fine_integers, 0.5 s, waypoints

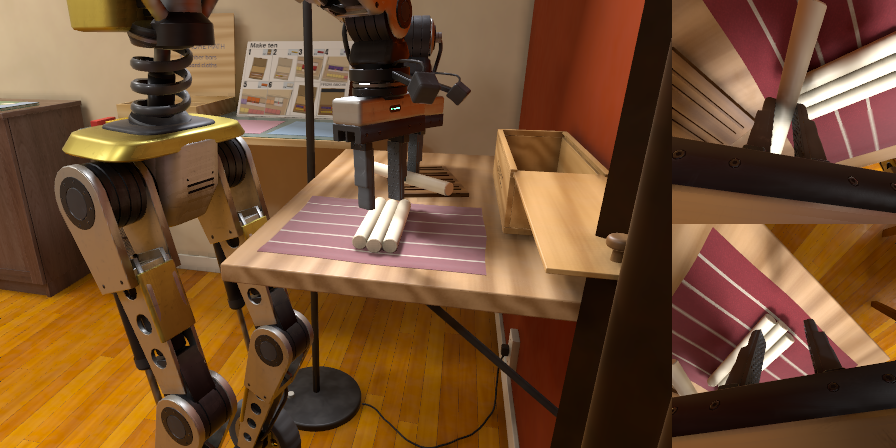R 392 -36 89, 5 0 -100, -31 -95 -2, 43. L 339 170 64, 0 0 -100, -38 -93 0, 20. Base. Camera 645 -569 271, -48 80 -35, 86 51 -1
39231,-3574,8916,-30910,4868,-747,4251,33898,17019,6431,30824,-6066,55,1984,0,0,0

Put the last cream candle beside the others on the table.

41135,-8263,10613,-31274,-1887,-962,3151,33879,12006,6484,28798,-12557,21,1493,-15,-2,1
